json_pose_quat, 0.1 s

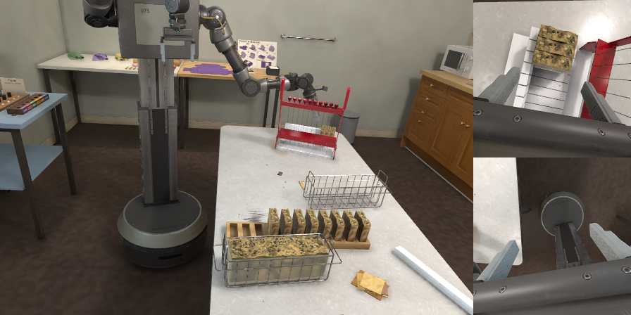R 312 45 495, 0 0 -100, 0 -100 0, 110. L 272 815 184, 28 38 -88, 82 -58 0, 96. Base. Camera 1721 -206 750, -83 33 -44, 33 94 7
{"right": {"position": [0.312, 0.045, 0.495], "rotation": [0.000, -1.000, -0.001, 0.000], "gripper": 0.110}, "left": {"position": [0.272, 0.815, 0.184], "rotation": [0.110, -0.862, -0.445, -0.217], "gripper": 0.096}, "base": [0.000, 0.000, 0.000]}

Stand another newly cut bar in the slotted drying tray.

{"right": {"position": [0.312, 0.044, 0.495]}, "left": {"position": [0.283, 0.830, 0.173], "rotation": [0.109, -0.868, -0.433, -0.215]}}
